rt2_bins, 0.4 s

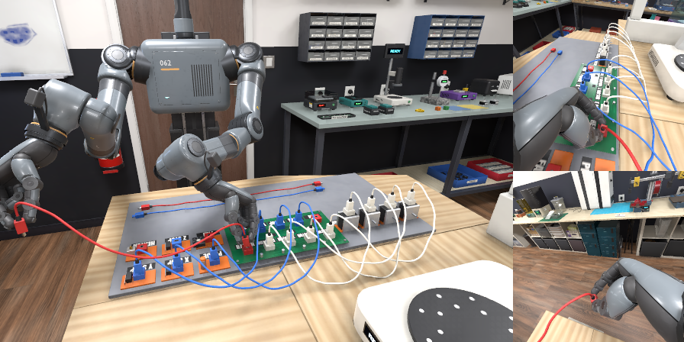R 719 -272 183, 64 27 -72, 12 -96 -25, 0, tips 12 35 123, 24 57 126, 6 45 64, -14 43 56. L 667 110 52, 61 9 -78, 49 -83 28, 0, tips 8 -36 123, 24 -53 124, 6 -45 63, -14 -43 56. Base. Camera 1190 36 444, -90 17 -41, 19 98 -1

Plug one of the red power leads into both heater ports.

0 128 128 128 128 128 128 255 128 128 128 128 128 128 128 128 128 128 128 128 129 128 125 128 128 128 255 128 128 128 128 128 128 128 128 128 128 128 128 128 128 128
